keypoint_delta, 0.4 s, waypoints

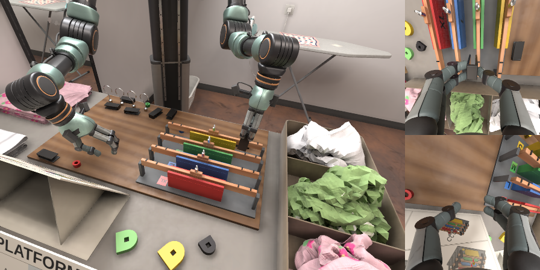R -263 462 456, 39 90 18, 92 -40 2, 42, tips 0 -30 145, 12 29 147, -12 29 146. L 161 390 483, -12 98 -12, 37 16 92, 13, tips 0 15 145, 12 -15 147, -12 -15 146. Base. Camera 1397, 4 64 76, 100 -6 0

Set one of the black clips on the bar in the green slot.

R415510528465507449463522509t500500500i500500500m500500500 L509507485521499511533508533t500478489i500520491m500520491 B500500500
